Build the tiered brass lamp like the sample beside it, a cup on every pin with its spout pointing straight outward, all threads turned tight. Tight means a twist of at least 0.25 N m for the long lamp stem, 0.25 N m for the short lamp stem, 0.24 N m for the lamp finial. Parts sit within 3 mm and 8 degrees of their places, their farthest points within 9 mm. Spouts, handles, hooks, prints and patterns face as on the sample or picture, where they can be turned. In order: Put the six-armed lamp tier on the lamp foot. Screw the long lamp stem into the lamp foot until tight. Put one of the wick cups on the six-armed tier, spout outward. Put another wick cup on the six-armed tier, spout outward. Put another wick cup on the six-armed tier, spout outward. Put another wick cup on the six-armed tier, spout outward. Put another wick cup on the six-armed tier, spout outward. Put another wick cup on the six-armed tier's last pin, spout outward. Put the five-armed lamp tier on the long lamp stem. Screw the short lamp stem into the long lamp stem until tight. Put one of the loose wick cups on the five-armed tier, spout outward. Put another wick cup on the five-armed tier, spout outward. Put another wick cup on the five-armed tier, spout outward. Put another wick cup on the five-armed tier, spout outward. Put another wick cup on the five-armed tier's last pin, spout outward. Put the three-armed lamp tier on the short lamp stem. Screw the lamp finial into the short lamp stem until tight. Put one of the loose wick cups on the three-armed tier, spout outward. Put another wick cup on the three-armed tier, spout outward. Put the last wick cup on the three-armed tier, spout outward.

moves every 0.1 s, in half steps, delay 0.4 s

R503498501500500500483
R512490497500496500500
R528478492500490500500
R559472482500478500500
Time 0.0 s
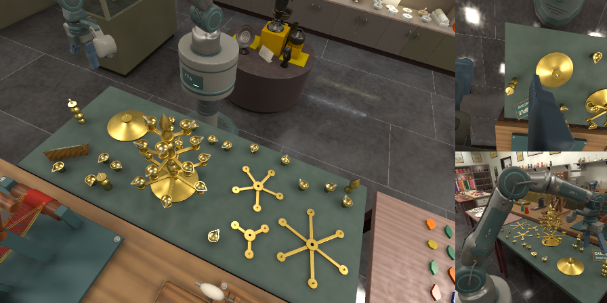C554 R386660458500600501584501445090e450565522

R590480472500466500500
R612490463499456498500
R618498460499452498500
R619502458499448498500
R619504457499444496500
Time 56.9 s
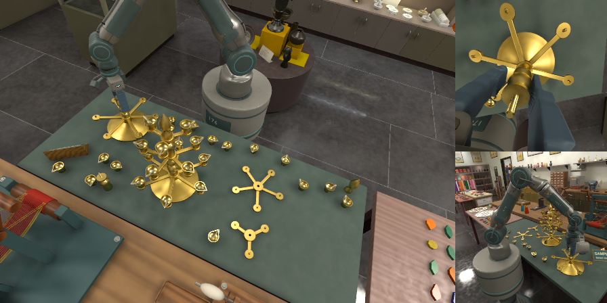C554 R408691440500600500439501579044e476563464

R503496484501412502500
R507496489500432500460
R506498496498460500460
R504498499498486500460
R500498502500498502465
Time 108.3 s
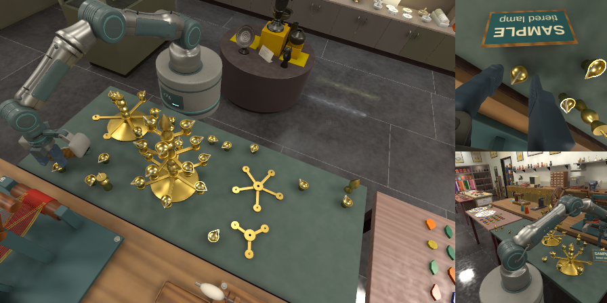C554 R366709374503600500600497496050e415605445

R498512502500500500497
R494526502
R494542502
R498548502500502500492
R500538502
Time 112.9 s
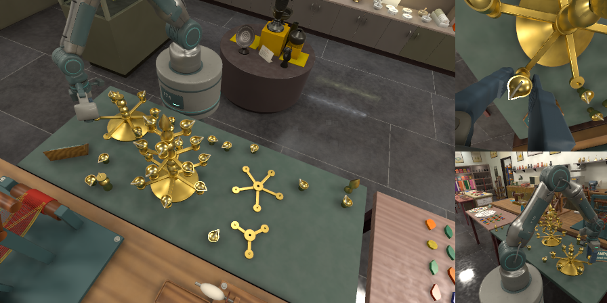C554 R382701429502600498549498413033e426566477

R502510501
R502506501
hold
hold
R502500501498500499511
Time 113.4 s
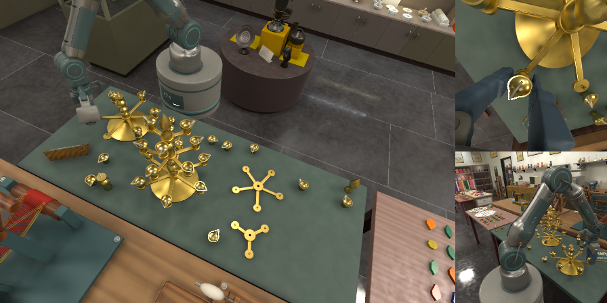C554 R382705429502600498549498413033e425568476

hold
R504500497
R504498497500500500500
R504496497
hold
hold
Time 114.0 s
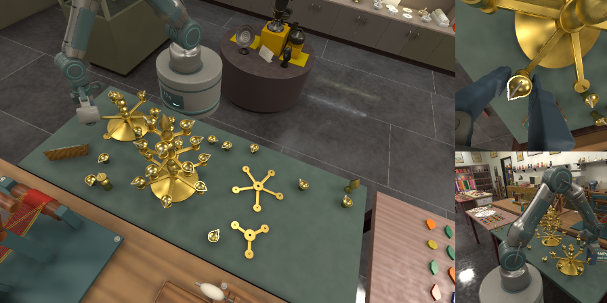C554 R382705429502600498549497413044e425568476

hold
R502474501
R502452501500500500506
R505438496
R510442485500498500500
R522456457500492500500
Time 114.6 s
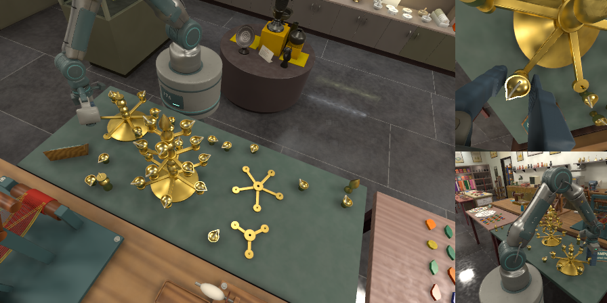C554 R382705428502600498549498413044e425568475

R533472429500488500500
R544488405500484500500
R550496397500484500500
R552500393500486500500
R552504392498486499500
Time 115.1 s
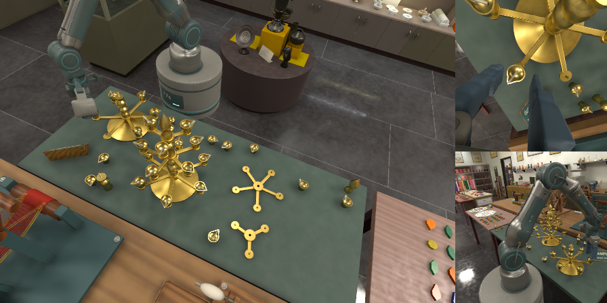C554 R384692424501600498551497414050e430564479

R547514400498488499500
R541526412497490500500
R529550436
R519570459
R508572481
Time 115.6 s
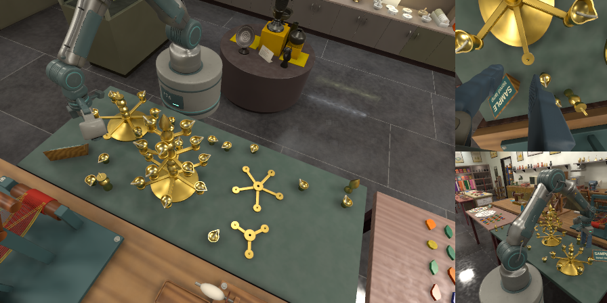C554 R396692398501600499562498421050e435570465

R504556495
R502528501
hold
R499496502500500500500
R500496503
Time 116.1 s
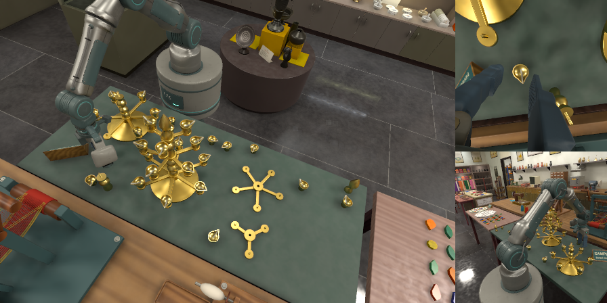C554 R403706382501600499565498424050e435582451

hold
hold
hold
R499498502
R497498503
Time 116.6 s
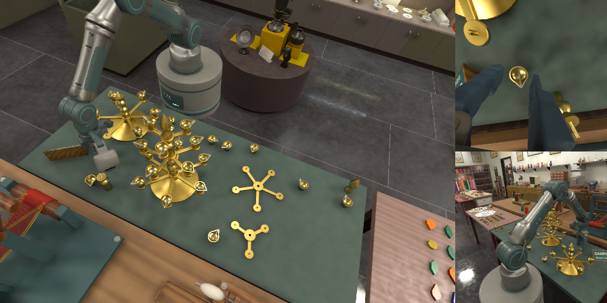C554 R403710382501600499565498424050e434584450

hold
R500496503
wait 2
R499512504500498500497
R496526507499496502500
R496540507
R499544504500498500494
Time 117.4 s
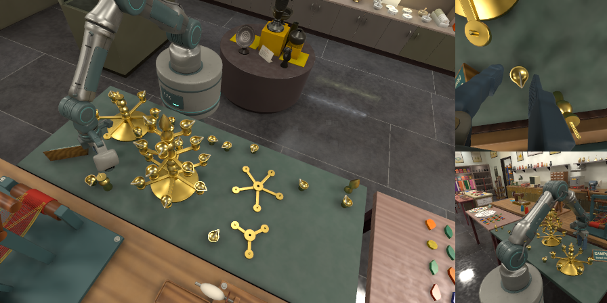C554 R403710382501600499565498424050e434584450

R499536504
R497520506
R497506506
hold
hold
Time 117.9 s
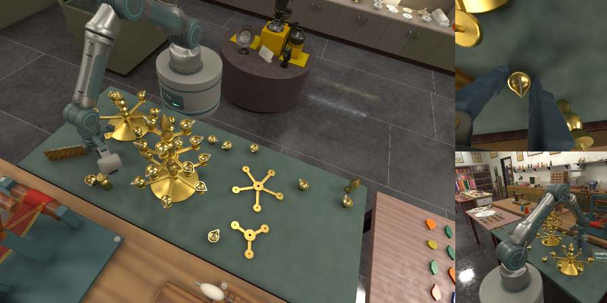C554 R402718383501600499567498426041e432588447

R501498501500500500488
hold
hold
hold
hold
hold
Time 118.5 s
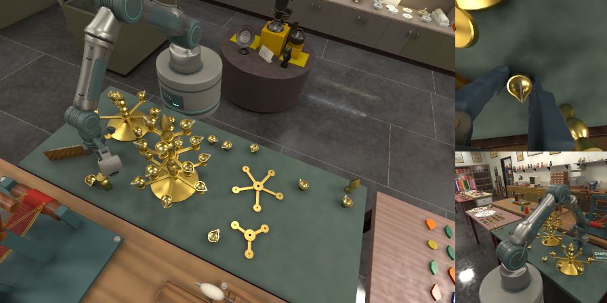C554 R402720383501600499567498426038e431589447

R500472503
R499446504500498500500
R498414511500496500500
R497402524500496500500
R492406550500496500500
R488428574
R494458585
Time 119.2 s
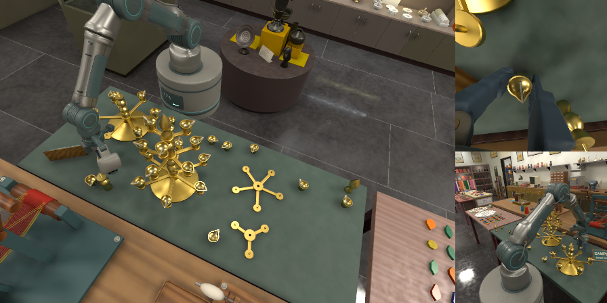C554 R402715384501600498567498426033e432586449

R503484581
R508512558
R506526531
R505522513
hold
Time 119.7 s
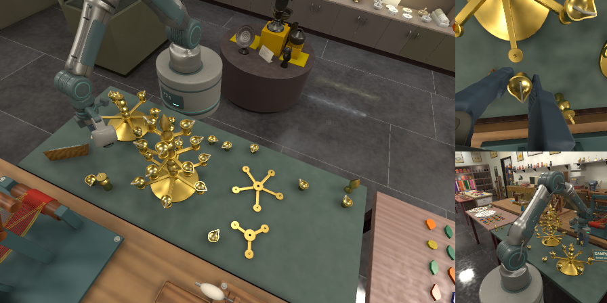C554 R400696397501600498569498428033e436571463

hold
hold
R500502500500498500500
R500508500
R500510500
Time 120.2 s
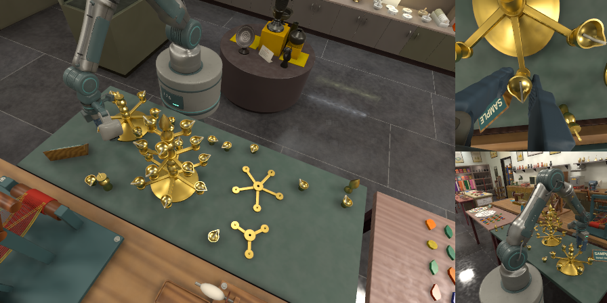C554 R401700405501600499569498428033e436569466

R501508501
R501510501
R501512501
R501512501
R501510501
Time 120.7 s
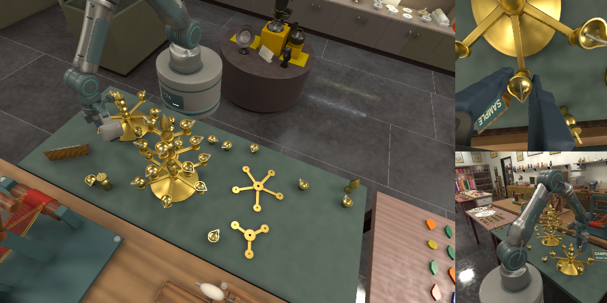C554 R401701405502600499570498428033e435570465

R501506501
hold
hold
R500500503499500499511
hold
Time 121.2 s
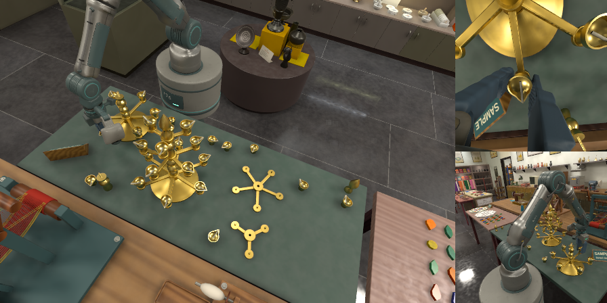C554 R401705405501600499570498428033e434572463

R503498500
R504498499
hold
hold
hold
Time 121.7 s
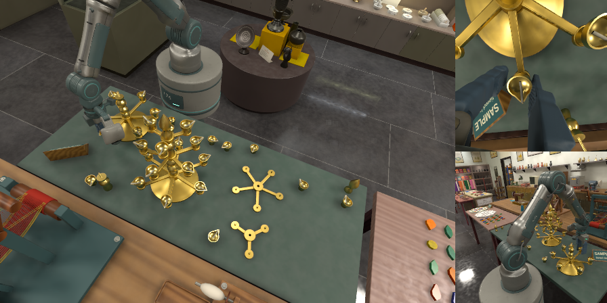C554 R401705405502600498570498428044e434572463

R501474501
R501446501500500500527
R503412503500496500500
R506390506500492500500
R516378510500486500500
R529380516500482500500
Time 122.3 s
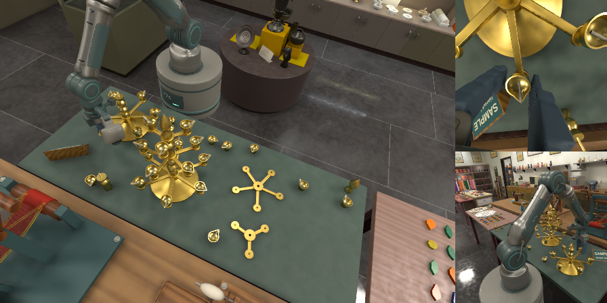C554 R402704404502600499570498428044e435571464

R550390525500476500500
R567402532500472497500
R586422539500466497500
R600442542500460497500
R613466544501454497500
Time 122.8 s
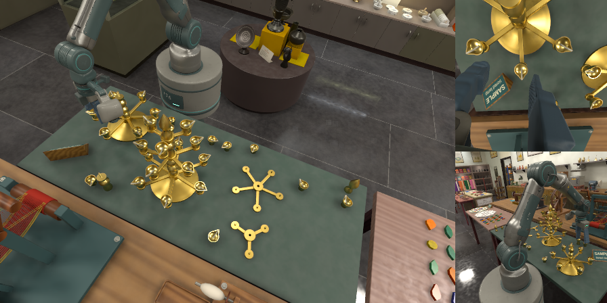C554 R404677406502600498576498435071e443560477

R619484540501450497500
R622500535501446497500
R623508528501444498500
R624514519501440496500
R625520511500436496500
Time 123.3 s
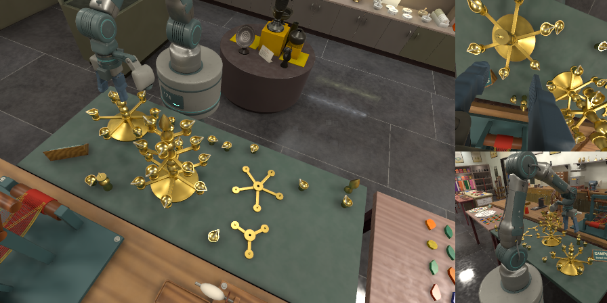C554 R427659415503600498593497463071e457551495

R624524500500434496500
R624528493501434496500
R622532484501434496500
R620536478501436496500
R617540472502438496500
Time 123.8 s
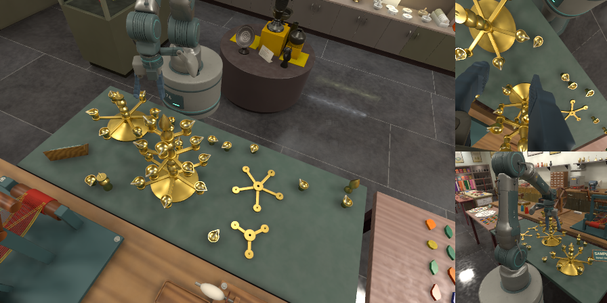C554 R458661421504600501599496514071e466548503

R614542465501440496500
R611544458501442496500
R608546455502444496500
R606550451502448496500
R602552448501450497500
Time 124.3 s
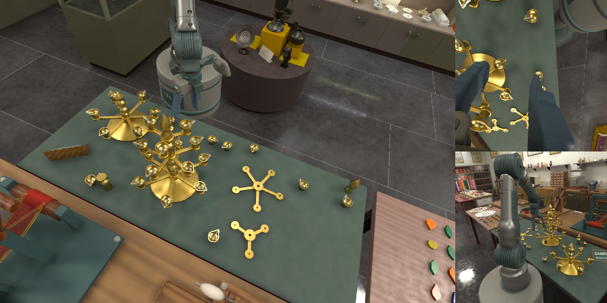C554 R489669417503600505575494566071e473551491

R597554444501454497500
R595556440499456498500
R592560438499460498500
R591562436500462498500
R586564434500464498500
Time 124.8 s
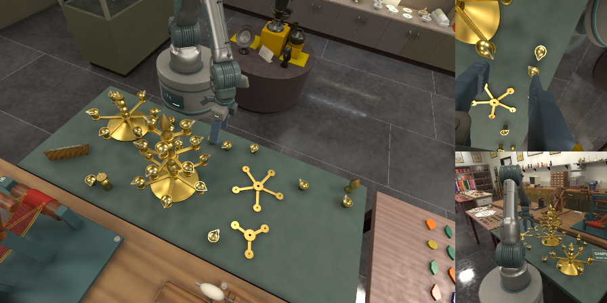C554 R517682404502600509535491593071e487562471

R584564432500468498500
R578568434500472498500
R571568440498476498500
R551562455498482498500
R532548472498488498500
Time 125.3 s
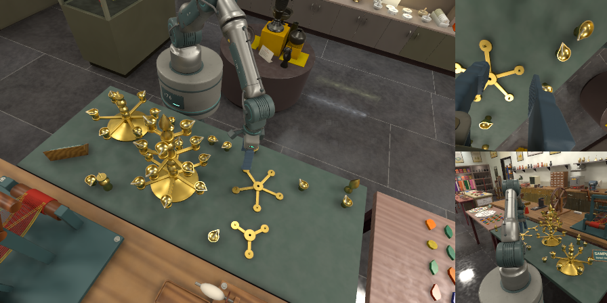C554 R540697388499599511499489599071e503581453

R514528488
hold
R500498502498500500500
hold
R500500500
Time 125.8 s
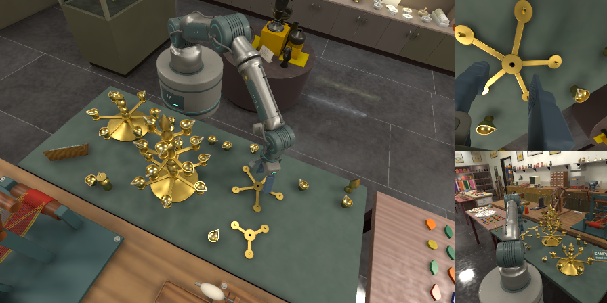C554 R555712374497599511480488597071e514605441

R498512500
R494524499
R496530501
R498524502
R498514502
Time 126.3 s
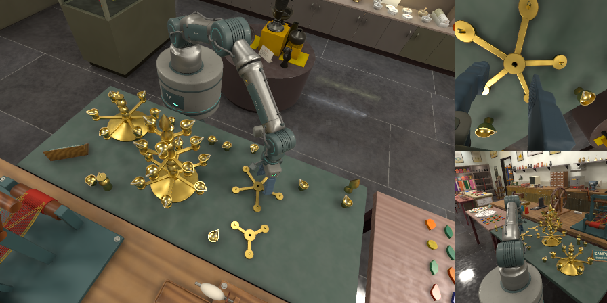C554 R556714374497599511479489597071e515606441

R498508498498500500493
R496506497
R498502498
R498502500
hold
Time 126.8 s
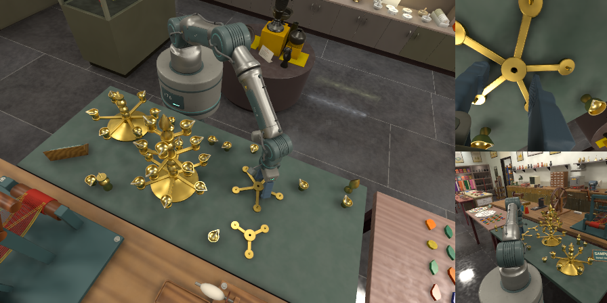C554 R555720373497599511479489597071e515610439

hold
R497500504502502500490
R497500504502502500490
R496502507502500500460
R496502507502500500490
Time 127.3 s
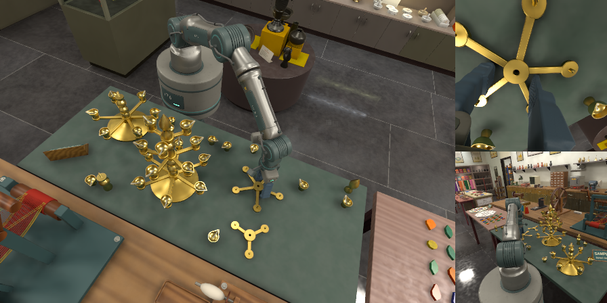C554 R555721372497600510479490597064e515611439

R498502508502500500490
R498502508502500500490
hold
hold
hold
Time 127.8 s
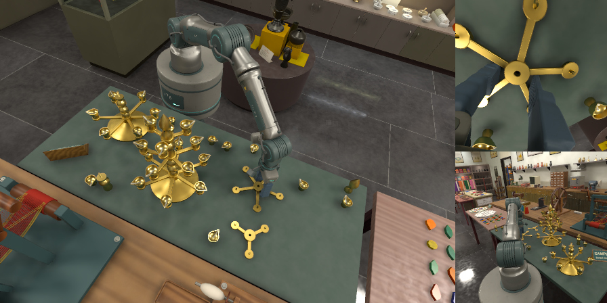C554 R555721372498600509479491597056e515610439

hold
R498478508
R496450507
R497408505
R495380505
R492362509498498500500
R489362512
R483364515498498502500
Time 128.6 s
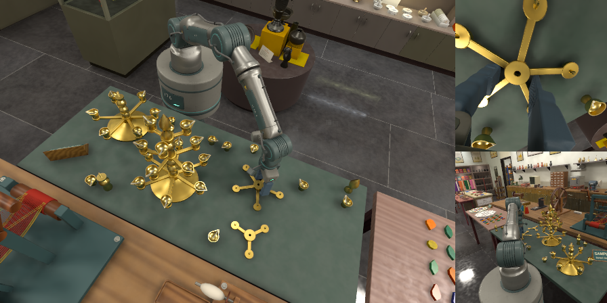C554 R555718372497599511479489597055e514609439

R477370520498498502500
R470372526
R462376535500498500500
R452382541
R444390547
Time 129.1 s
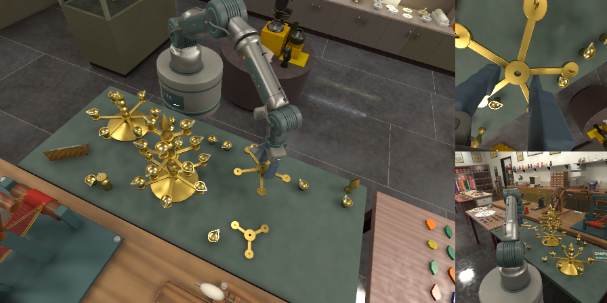C554 R553687374497599510478489597055e510592447

R435400553498502502500
R423410558498504502500
R413424561498506500500
R405436564500508500500
R397450563500510502500
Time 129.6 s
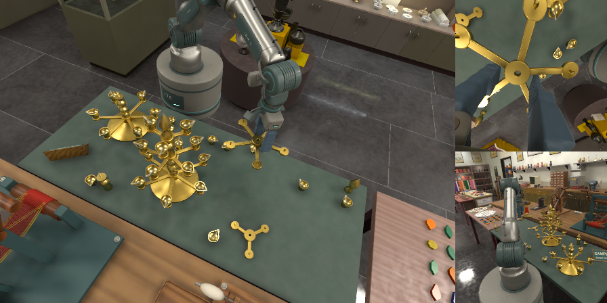C554 R542657383497599511477489597055e500574459

R393460560500512502500
R389472557500514502500
R385482554500516502500
R383492551498520502500
R381498548498522502500
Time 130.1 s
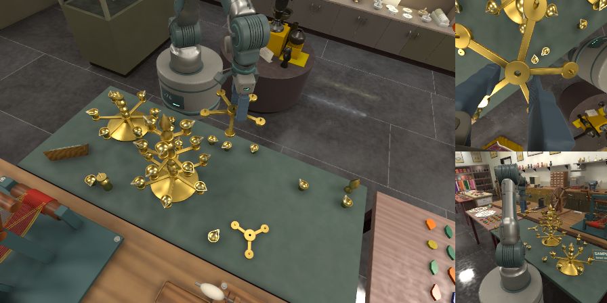C554 R520640398498599510483490598055e485558478

R382504549500522502500
R382512545500524502500
R383520544498526502500
R383524543498528502500
R385526545498528502500
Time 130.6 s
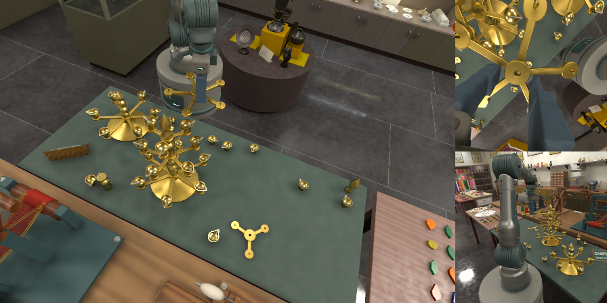C554 R491638411500599510498490599055e473550496

R386530543499530504500
R387536543499532504500
R388540543501532502500
R388542544501532502500
R391544544499532503500
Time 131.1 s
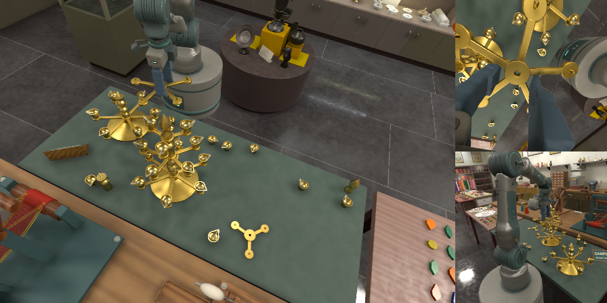C554 R461644423503599510521489597055e467548506

R397550544500530504500
R406552542500528504500
R432548531499520503500
R458538520500512503500
R480520510
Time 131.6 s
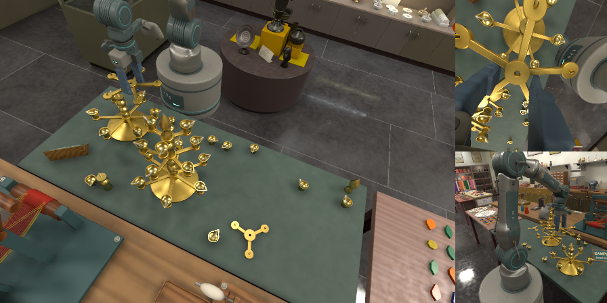C554 R433656433506599509548489587055e462548506

R492504503498502504500
hold
hold
R500498500501500504500
R502504499
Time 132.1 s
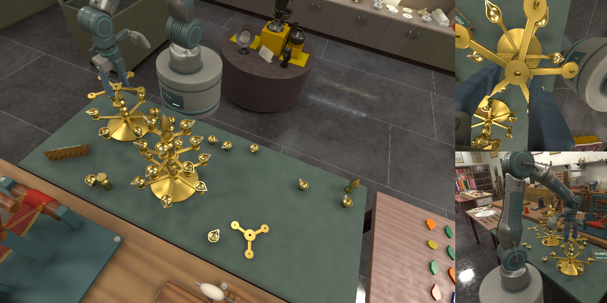C554 R417668440507599509561489579055e455550501

R502506499499500506500
R501506502
R501506502
R501510502
R500514500
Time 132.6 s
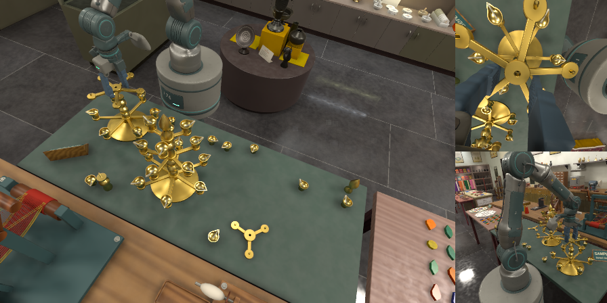C554 R417669440505599509561490578055e456550501

R498516501
R500514503
R500510503
R501504502
R501500502
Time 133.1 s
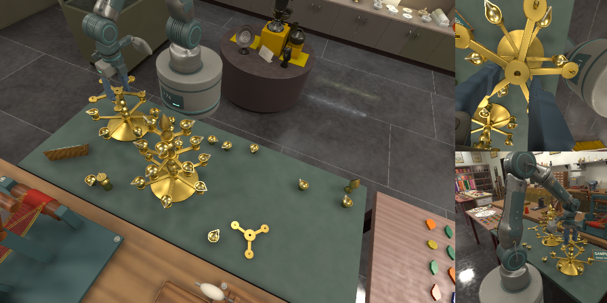C554 R417673440504600508561491579055e455550499

hold
hold
R501500502500500500514
R501498502
R505498503
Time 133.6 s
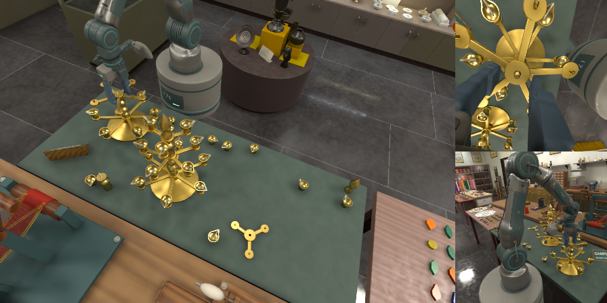C554 R417677440504600508561491579055e453551497

R509498505
hold
hold
hold
hold
hold
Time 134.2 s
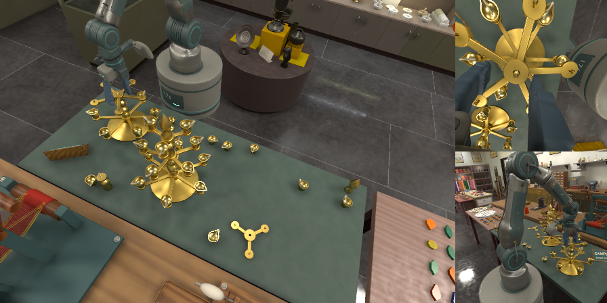C554 R418677440504600508561491579069e454551497

R501474502
R503452500500500500480
R501442492500498500500
R500452477500496500500
R494470441500490500500
R490488409498484501500
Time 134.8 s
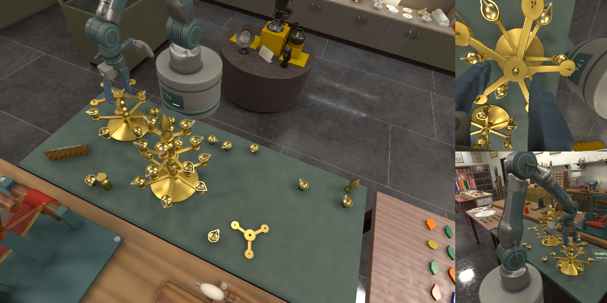C554 R418674440504600508561491579069e454550498

R488504387496480501500
R488510380496480501500
R487514378494480502500
R486516376494480501500
R488522377494480501500
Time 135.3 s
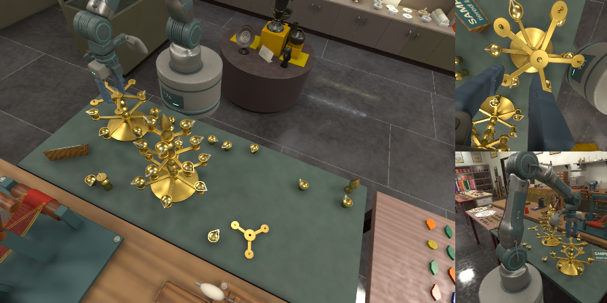C554 R417666426502600508554492583049e454551495

R487530377494482501500
R487540381492484501500
R487550387492484501500
R489560397494486500500
R490566408494488502500
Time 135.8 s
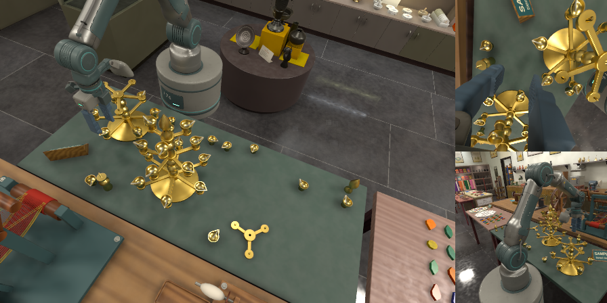C554 R413671394501600505539495592049e447562472

R493562435494492502500
R496550464
R499528488
hold
hold
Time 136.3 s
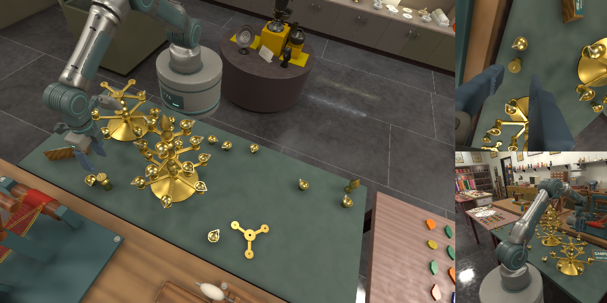C554 R410686366500600502527498596049e441581449

hold
R498510501
R498526499
R498542499
R498552501
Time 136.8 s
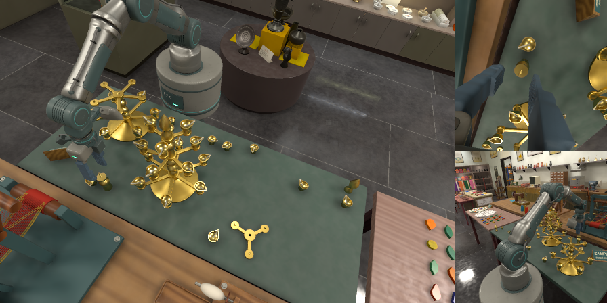C554 R410691363500600501526499597049e440587445

R501556502
R501556504
R501556502
R499554502498500501494
R498538501
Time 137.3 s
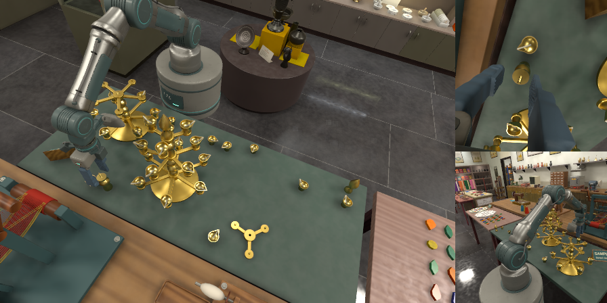C554 R410701363500600501526499597049e439590442

R499520498
hold
hold
hold
R499498502500500500460
